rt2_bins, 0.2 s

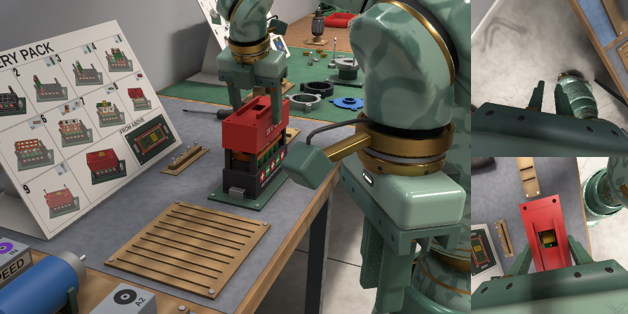R 420 -54 135, -13 -22 -97, -88 48 0, 66. L 364 485 176, 0 0 -100, 14 -99 0, 21. Base. Camera 509 838 467, -5 -90 -42, -100 6 0

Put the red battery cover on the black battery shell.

0 128 127 119 128 128 128 126 128 128 128 128 128 128 205 128 128 128
